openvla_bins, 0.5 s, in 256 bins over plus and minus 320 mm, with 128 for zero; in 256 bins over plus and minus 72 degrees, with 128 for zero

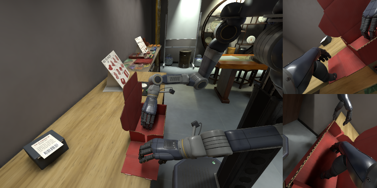R 54 157 734, -8 86 51, -21 48 -85, 90, tips 15 -6 124, 21 99 125, 4 100 125, -13 100 122, -27 99 105. L 44 247 498, -35 77 54, 90 43 -2, 59, tips 15 -12 124, 21 -86 126, 4 -85 125, -13 -86 122, -27 -88 109. Base. Camera 1317, -4 -87 -49

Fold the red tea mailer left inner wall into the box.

128 128 128 128 128 128 198 128 128 128 128 128 128 128 128 128 128 128 128 128 128 128 133 136 117 132 110 139 165 128 129 128 128 129 128 128 127 128 128 128 128 128 128 128 128 128 128
